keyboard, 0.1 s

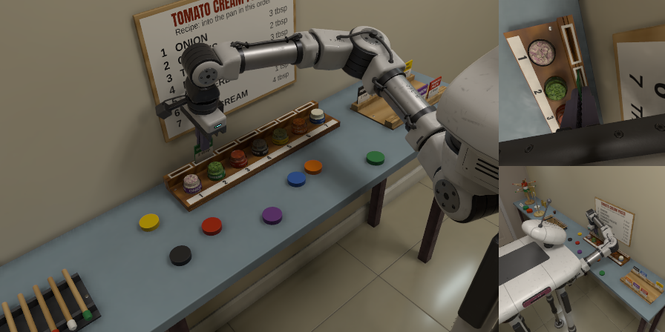R -153 566 785, -15 97 21, -59 -26 77, 3. Base. Camera 1379, -5 63 77, 100 8 0

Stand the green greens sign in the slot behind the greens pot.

> a1 f3 w1 z2
